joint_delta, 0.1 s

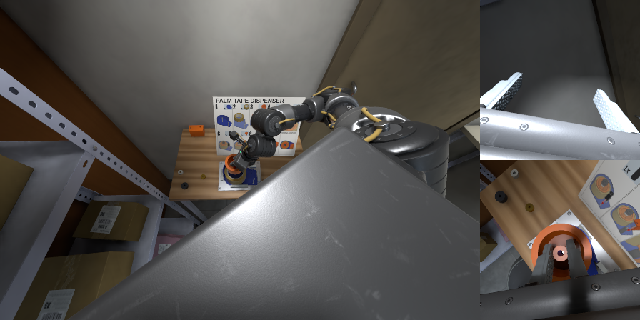R joints 47 51 -75 136 -67 -54 -55, 395 -219 147, 44 23 -87, 47 -88 0, 21. L joints 148 -10 -73 51 -39 8 93, 426 -266 1018, 45 -89 -2, -72 -35 -60, 110. Torso joints 920. Base. Head -36 60. Camera 105 -39 749, 41 -29 -87, -59 -81 0

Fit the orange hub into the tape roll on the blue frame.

R489502505494514498480479 B500500500
